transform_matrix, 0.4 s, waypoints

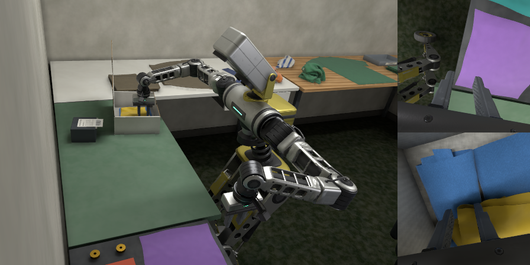R 365 -506 43, -3 1 -100, 99 -16 -3, 33. L 330 423 164, 0 -17 -99, 100 -1 0, 31. Base. Camera 790 1038 895, -38 -78 -50, -92 38 11
right matrix: 0.164 0.986 -0.027 0.365 0.986 -0.164 0.005 -0.506 0.001 -0.028 -1.000 0.043; gripper: 0.033
left matrix: 0.005 1.000 -0.002 0.330 0.985 -0.005 -0.172 0.423 -0.172 -0.001 -0.985 0.164; gripper: 0.031
base: 0.000 0.000 0.000

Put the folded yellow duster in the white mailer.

right matrix: 0.116 0.992 -0.050 0.364 0.993 -0.116 0.004 -0.508 -0.002 -0.050 -0.999 0.031
left matrix: 0.005 1.000 -0.002 0.329 0.985 -0.005 -0.172 0.423 -0.172 -0.001 -0.985 0.164
